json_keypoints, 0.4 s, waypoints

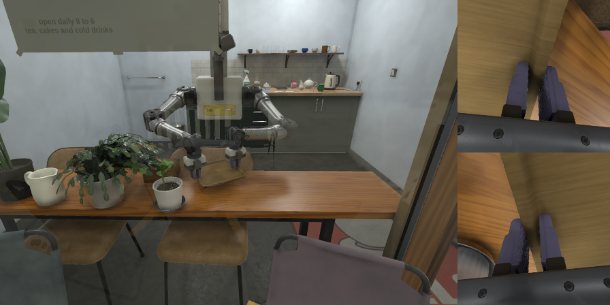R 604 -102 66, -1 1 -100, -47 88 1, 16. L 497 96 66, 1 -1 -100, -47 88 -1, 16. Base. Camera 1612 65 601, -93 0 -38, 0 100 -1
{"right": {"points": [604.6, -103.2, 186.0, 612.2, -117.7, 65.8, 595.5, -86.2, 66.2]}, "left": {"points": [496.1, 97.2, 185.9, 488.5, 111.6, 65.7, 505.3, 80.1, 66.1]}, "base": [0.0, 0.0, 0.000]}

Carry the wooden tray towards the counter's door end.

{"right": {"points": [605.0, -102.9, 187.8, 609.4, -111.5, 67.8, 600.1, -93.9, 67.8]}, "left": {"points": [497.1, 97.1, 188.3, 492.6, 105.6, 68.2, 502.0, 88.0, 68.3]}, "base": [0.0, 1.0, 0.000]}
